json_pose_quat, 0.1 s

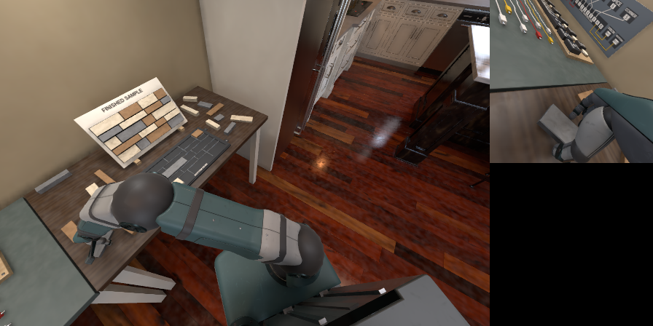R 360 607 837, 3 -1 -100, 42 91 1, 34, tips 15 13 124, 15 80 125, 6 44 74. Base. Camera 10 149 1573, 57 -20 -80, -33 -94 0
{"arm": {"position": [0.360, 0.607, 0.837], "rotation": [0.015, 0.218, 0.976, -0.001], "gripper": 0.034, "thumb": [0.015, 0.013, 0.124], "index": [0.015, 0.080, 0.125], "middle": [0.006, 0.044, 0.074]}, "base": [0.000, 0.000, 0.000]}

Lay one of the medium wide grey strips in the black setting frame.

{"arm": {"position": [0.360, 0.608, 0.837], "rotation": [0.015, 0.217, 0.976, 0.000], "gripper": 0.032, "thumb": [0.015, 0.016, 0.124], "index": [0.015, 0.078, 0.125]}}
